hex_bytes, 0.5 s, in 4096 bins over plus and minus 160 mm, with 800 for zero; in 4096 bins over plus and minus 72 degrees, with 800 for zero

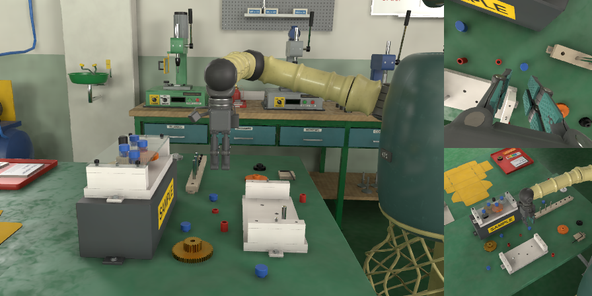R 0 298 1025, 1 100 0, 4 0 100, 34. Base. Camera 1271, 0 25 97, 100 -2 0

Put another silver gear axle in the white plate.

B52CE2824800800800B23800800800
